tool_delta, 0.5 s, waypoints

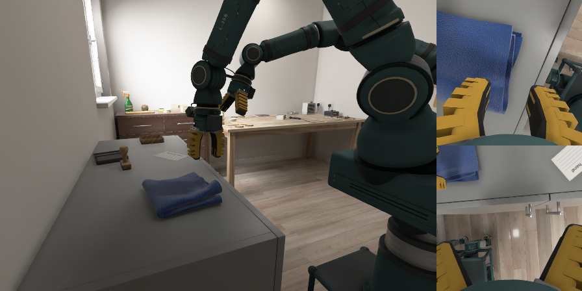R 40 77 748, -35 92 -17, -43 0 90, 87. L -33 166 564, -5 100 -3, 89 6 46, 42. Camera 1107, 0 25 97, 100 0 0

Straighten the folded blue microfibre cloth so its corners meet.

R500500500500500500500 L511490525501501499499
